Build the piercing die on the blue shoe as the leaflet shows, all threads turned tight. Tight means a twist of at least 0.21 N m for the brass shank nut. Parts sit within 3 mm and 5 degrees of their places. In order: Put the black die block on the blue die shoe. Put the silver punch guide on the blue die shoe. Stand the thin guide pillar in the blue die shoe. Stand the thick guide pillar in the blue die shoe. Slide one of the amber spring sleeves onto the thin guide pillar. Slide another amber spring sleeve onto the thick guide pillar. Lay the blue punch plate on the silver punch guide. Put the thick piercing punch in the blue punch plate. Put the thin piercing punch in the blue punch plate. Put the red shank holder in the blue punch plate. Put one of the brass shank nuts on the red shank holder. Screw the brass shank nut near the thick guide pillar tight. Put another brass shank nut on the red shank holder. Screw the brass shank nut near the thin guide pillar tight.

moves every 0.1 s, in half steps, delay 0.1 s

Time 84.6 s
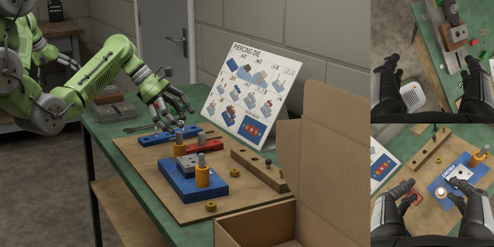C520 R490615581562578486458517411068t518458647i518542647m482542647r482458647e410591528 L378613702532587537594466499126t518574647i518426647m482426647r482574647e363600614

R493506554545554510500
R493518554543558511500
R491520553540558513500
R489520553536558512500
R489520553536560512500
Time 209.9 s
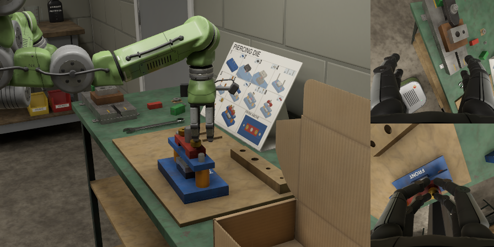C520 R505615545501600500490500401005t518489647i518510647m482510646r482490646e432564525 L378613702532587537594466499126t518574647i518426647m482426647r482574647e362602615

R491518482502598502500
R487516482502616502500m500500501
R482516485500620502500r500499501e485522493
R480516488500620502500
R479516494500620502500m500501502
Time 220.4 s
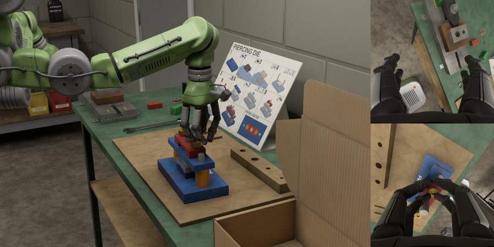C520 R504614542499600500442500418005t518489647i518510647m482511647r482489647e431566524 L378613702532587537594466499126t518574647i518426647m482426647r482574647e362601615

R504504513500406498500e501480504 Le500502500
R501510506502448500500
R498516498502500500500
R494518489500556500500r500499500
R491516482500598500500
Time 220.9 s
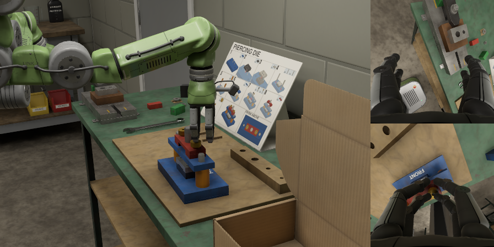C520 R505615544500600500482500402005t518489647i518510647m482511646r482490646e432562525 L378613702532587537594466499126t518574647i518426647m482426647r482574647e362602615

R487516482500616502500
R484516485500620502500m500500501r500499501
R481516491500622502500
R479516494500622502500
R478516498498620502500m500500502r500498502
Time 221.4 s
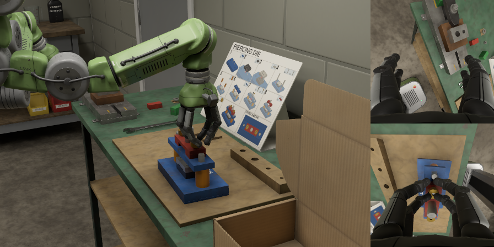C520 R503615540500600501405501468005t518489647i518510647m482510646r482491646e430568523 L378613702532587537594466499126t518574647i518426647m482426647r482574647e363602615

R478516500498620502500
R479516505500622502500r500497502
R481514507499614504500m500503502
R487504506499576504500
R494496501m500505503
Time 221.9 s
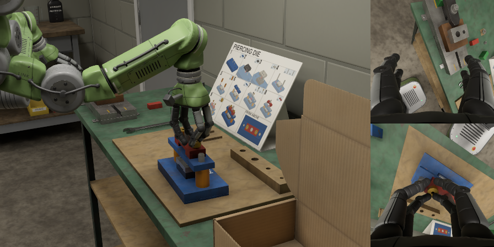C520 R498615542501600501425500566005t518489647i518510647m482507646r482490646e426575523 L378613702532587537594466499126t518574647i518426647m482426647r482574647e362602615

R501496494500470502500m500505502r500497502
R506496491500424500500m500505502r500498501
R510498491500404500500m500503501r500501500
R511498494500398500500m500501500r500502499e508472499 Le500500498
R513500496500398500500m500499499e508474501
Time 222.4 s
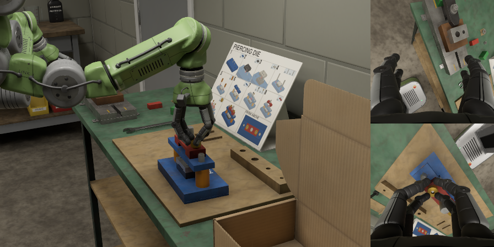C520 R500615541500600501402500521005t518489647i518510647m482513648r482488648e427572523 L378613702532587537594466499126t518574647i518426647m482426647r482574647e362602615

R514500498500398498500m500498498
R516498503500398498500
R511498506500398498500
R509498508500398498500
R509500510500398498500
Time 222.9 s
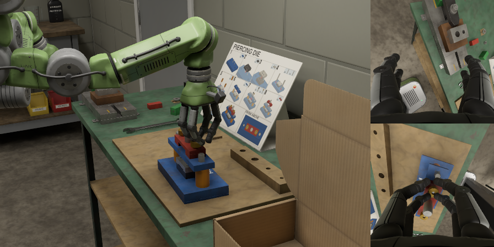C520 R504615542500600500428500431005t518489647i518510647m482510646r482489647e430565523 L379613702532587537594466499126t518574647i518426647m482426647r482574647e362601615

R506502513500398498500
R502504513500406500500
R501510506500448500500
R498516498500500500500
R494516489500556500500
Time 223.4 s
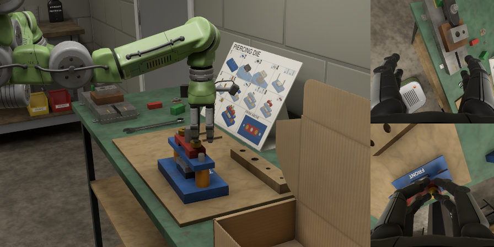C520 R505615545500600500490500401005t518489647i518510647m482511646r482490646e432562525 L378613702532587537594466499126t518574647i518426647m482426647r482574647e362601615

R493516483500598500500m500500501e489522494
R489516482500616500500r500498501e485522493
R485516483500620502500
R480516488500622502500
R479516492500620502500m500500502
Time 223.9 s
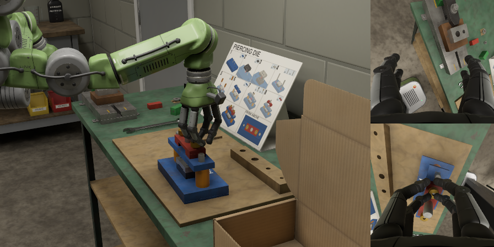C520 R503615541500600501415501448005t518489647i518510647m482510646r482490646e430565523 L378613702532587537594466499126t518574647i518426647m482426647r482574647e362602615

R478516496500620502500r500498502
R478516500498620502500r500497502
R479516505498622502500m500502502
R481516507499612504500m500504502
R487516506499570504500
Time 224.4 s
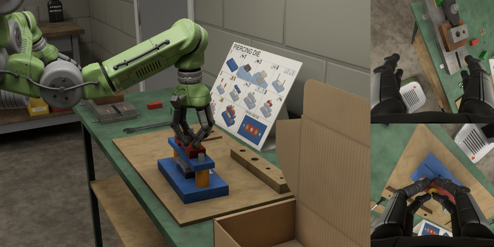C520 R499615541502600501415501553005t518489647i518510647m482507646r482490646e426572523 L378613702532587537594466499126t518574647i518426647m482426647r482574647e362602615

R493516503499528504500m500506503r500498502
hold
Rm500507503
R496514499
R496506499499506504500m500508503r500498503
R496496499499504504500m500509503
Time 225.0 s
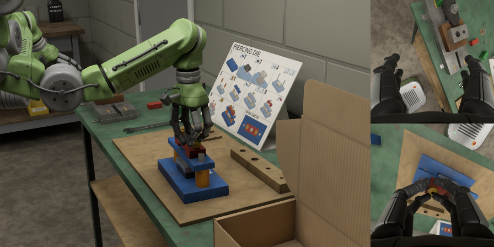C520 R498615542502600500428501569005t518489647i518510647m482507646r482490646e426574523 L378613702532587537594466499126t518574647i518426647m482426647r482574647e362602615

R501496496500466502500
R506498491500424500500m500504501r500498501
R510500490500404500500m500500499
R514500492500398500500m500497499r500499500
R515500496500398500500m500496498r500500499
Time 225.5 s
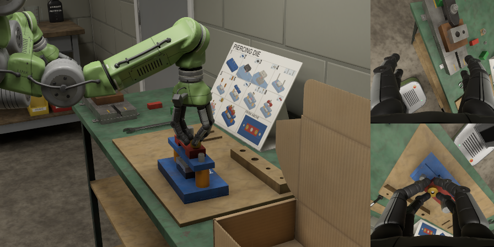C520 R499615541500600500405500530005t518489647i518510647m482515648r482488648e427571523 L378613702532587537594466499126t518574647i518426647m482426647r482574647e362602615

R514500500500398500500
R513500504500398498500m500498499r500500499
R511498506500398498500r500501499
R509498508500398498500m500499500
R509498510500398498500
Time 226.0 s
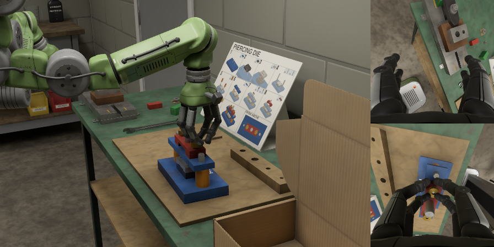C520 R504615542500600500421500439005t518489647i518510647m482511647r482489647e430565523 L379613702532587537594466499126t518574647i518426647m482426647r482574647e362602615

R506502513500398500500
R504504513500406500500
R501510506500448498500
R496516497500500498500
R494516489500556500500
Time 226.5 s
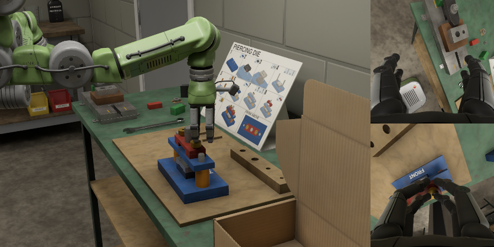C520 R505615545500600500491500400005t518489647i518510647m482510646r482490646e432562525 L378613702532587537594466499126t518574647i518426647m482426647r482574647e362602615

R491516482502598502500
R489516482502616502500
R485516483500620502500r500498501
R480516488498620502500m500500502
R477516492498622502500r500498502
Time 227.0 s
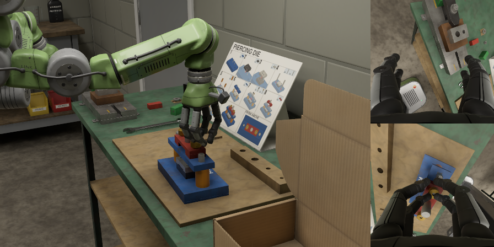C520 R504615541500600501421501439005t518489647i518510647m482510646r482491646e430566523 L378613702532587537594466499126t518574647i518426647m482426647r482574647e362602615

R478516496500622502500m500501502r500498502
R478516500500620502500m500503502r500498502
R479516505498620502500r500497502
R481516505499612504500m500505502
R485516504499572504500
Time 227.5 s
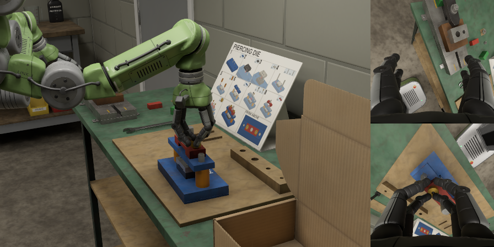C520 R499615541502600501410501544005t518489647i518510647m482508646r482490646e426573523 L378613702532587537594466499126t518574647i518426647m482426647r482574647e362602615

Rm500506503
R494516499499506504500
R494516497m500507503r500497503
R494512497t500498500i500503500m500510503r500494503
R494498497t500492500i500508500m500518503r500487503
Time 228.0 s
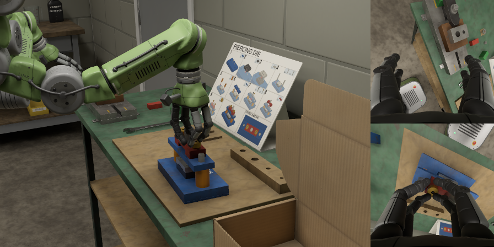C520 R498615542502600501428501569005t518489647i518510647m482508646r482490646e426575523 L378613702532587537594466499126t518574647i518426647m482426647r482574647e362602615

R494482497499506504500t500487500i500514500m500525502r500479502
R500466498500520502500t500488500i500513500m500525500r500477500e506464501 Le498500500
R506460499500536502500m500507498r500492498e511462504
R512472502500562500500i500504500m500497498r500501498e519478505
R520490503500586500500m500493499r500505499e523490506
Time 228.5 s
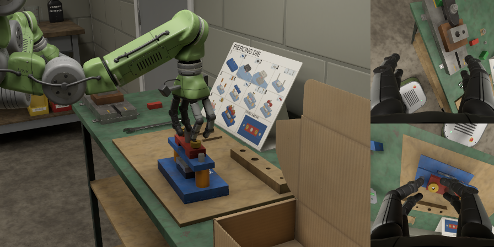C520 R499610542500600500438500578033t518475647i518524647m482533648r482469648e427569523 L378613702532587537594466499126t518574647i518426647m482426647r482574647e362602615

R521500506500596500500m500495500e523494506
R521502506500592500500r500502500e521498506
R518510503500574500500e517506505
R510520500500552500500e512520502 Le500502502
R504530499500528498500e502526500
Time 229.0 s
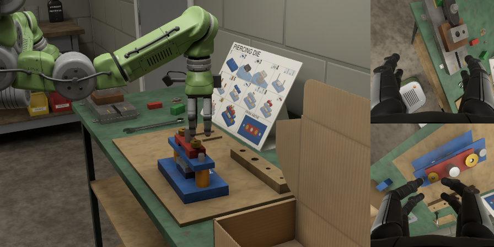C520 R504610544499600500513500599035t518475647i518526647m482526647r482474647e433568525 L379613702532587537594466499126t518574647i518426647m482426647r482574647e362602615

R500540498e496528499 Le500500502
R496540499
R498528500
R498516498502500500500
hold
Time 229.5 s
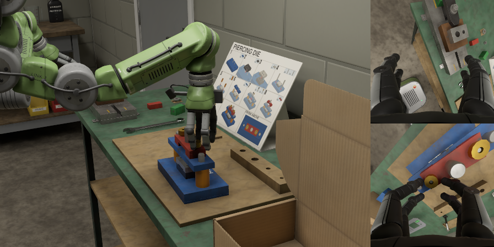C520 R505619544500600500525500597035t518475647i518526647m482526647r482474647e433575525 L378613702532587537594466499126t518574647i518426647m482426647r482574647e362602615

hold
hold
Rt500506500i500494500m500494500r500506500
Rt500512500i500488500m500488500r500511500
Rt500512500i500488500m500487500r500512500
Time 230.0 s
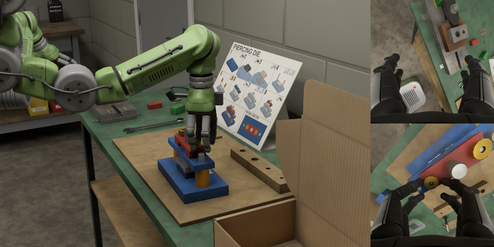C520 R505619544500600501525499597033t518476647i518525647m482525647r482475647e433575525 L378613702532587537594466499126t518574647i518426647m482426647r482574647e362602615

Rt500502498i500497498m500497498r500503498
Rt500511494i500485493m500488494r500512494
Rt500519490i500473486m500479488r500522488
Rt500520491i500473487m500478489r500522489
Rt500517493i500477490m500490495r500510495
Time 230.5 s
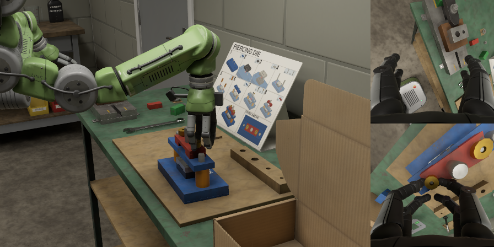C520 R505620544500600500525500597022t518481646i518518646m482507642r482493641e433575525 L378613702532587537594466499126t518574647i518426647m482426647r482574647e362602615

Rt500519492i500474488m500488494r500511494
Rt500522490i500471485m500485492r500514492
Rt500523489i500469484m500484491r500516491
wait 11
R498498500500510500500
R497498495500530500500
R497498495500540500500
